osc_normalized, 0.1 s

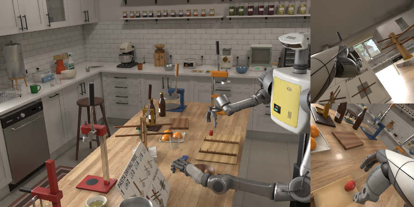R 250 -624 106, 1 -7 -100, 7 -99 7, 71, tips 11 7 134, 26 94 136, 7 95 135, -11 43 72. L 689 1 114, 53 -63 -57, -45 36 -81, 0, tips 27 -88 110, 25 -98 118, 5 -91 120, -14 -84 114. Base. Camera 1094 1339 942, -21 -93 -31, -97 23 -4

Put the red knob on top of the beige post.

[-0.001, -0.005, -0.024, 0.000, 0.000, 0.000, -0.23, 0.006, 0.013, 0.000, 0.000, -0.013, 0.000, 0.000, -0.006, 0.000, 0.000, 0.000, 0.000, 0.000, 0.000, 0.000, 0.000, 0.000, 0.000, 1.00, 0.000, 0.000, 0.000, 0.000, 0.000, 0.000, 0.000, 0.000, 0.000, 0.000, 0.000, 0.000, 0.000, 0.000, 0.000]
